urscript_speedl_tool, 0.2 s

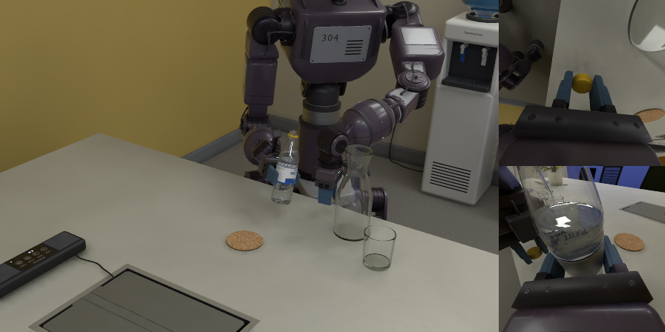R 122 820 1729, 30 3 -95, -93 -20 -30, 57. L 244 869 1713, -1 100 1, -40 0 -92, 30. Camera 918, 1 41 91, 100 -2 0

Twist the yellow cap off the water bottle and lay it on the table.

speedl(in_tool([0.000, 0.000, 0.000, 0.00, 0.00, 0.00]), a=5) # right
rq_move(109) # right
speedl(in_tool([-0.003, -0.005, 0.135, 0.02, 0.00, 0.00]), a=5) # left
rq_move(255) # left
